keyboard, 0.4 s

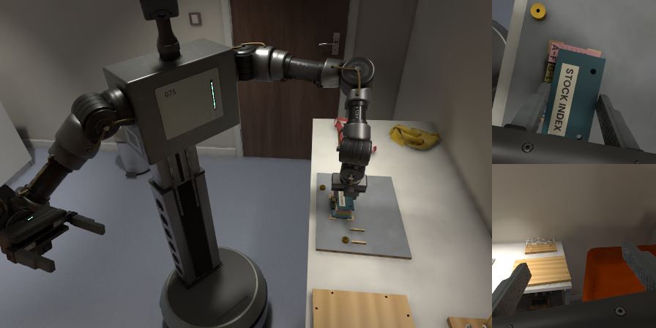R -349 474 413, 93 7 -36, -33 -27 -91, 110. L 301 843 911, 6 93 37, 98 0 -18, 56. Base. Camera 1778, -4 60 80, 100 7 0

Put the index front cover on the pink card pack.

L> d1 w10 x10
